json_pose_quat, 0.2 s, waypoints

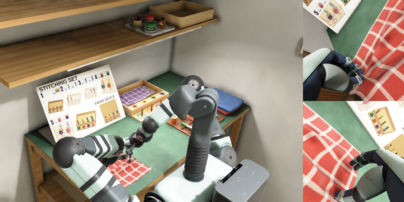R 466 -91 23, 0 0 -100, 100 -2 0, 56, tips 12 5 105, 20 74 106, 6 74 106, -8 34 55. L 450 89 35, 0 0 -100, -100 1 0, 0, tips 13 -34 103, 20 -44 105, 4 -43 104, -8 -36 47. Base. Camera -318 664 976, 56 -65 -51, -72 -69 7
{"right": {"position": [0.466, -0.091, 0.023], "rotation": [0.001, 0.715, 0.699, 0.000], "gripper": 0.056, "thumb": [0.012, 0.005, 0.105], "index": [0.020, 0.074, 0.106], "middle": [0.006, 0.074, 0.106], "ring": [-0.008, 0.034, 0.055]}, "left": {"position": [0.450, 0.089, 0.035], "rotation": [0.001, -0.704, 0.711, 0.002], "gripper": 0.000, "thumb": [0.013, -0.034, 0.103], "index": [0.020, -0.044, 0.105], "middle": [0.004, -0.043, 0.104], "ring": [-0.008, -0.036, 0.047]}, "base": [0.000, 0.000, 0.000]}

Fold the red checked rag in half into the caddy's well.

{"right": {"position": [0.465, -0.091, 0.012], "rotation": [0.001, 0.716, 0.698, 0.000], "ring": [-0.008, 0.034, 0.056]}, "left": {"position": [0.451, 0.089, 0.027], "rotation": [0.001, -0.704, 0.710, 0.001], "thumb": [0.014, -0.043, 0.100], "index": [0.019, -0.038, 0.103], "middle": [0.004, -0.038, 0.102]}}
